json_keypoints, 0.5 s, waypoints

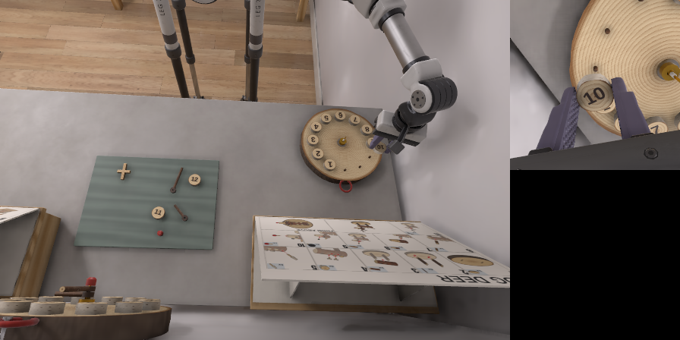R 631 473 883, 0 -1 -100, -34 -94 1, 33. Base. Camera 970 70 1558, -38 7 -92, 5 100 5
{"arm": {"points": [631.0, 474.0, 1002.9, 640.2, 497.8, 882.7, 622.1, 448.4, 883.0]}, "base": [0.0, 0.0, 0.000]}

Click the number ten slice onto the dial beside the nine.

{"arm": {"points": [631.9, 472.9, 952.3, 639.3, 491.9, 832.2, 624.8, 452.0, 832.5]}, "base": [-0.1, 0.0, 0.000]}
